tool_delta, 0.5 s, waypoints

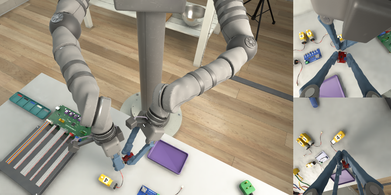R -101 673 239, 13 97 -20, -49 24 84, 0. L -65 673 270, -49 78 -40, -46 16 87, 29. Camera 724, -1 79 61, 100 1 0

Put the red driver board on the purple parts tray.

R496499500500499500500 L508501503500501500472
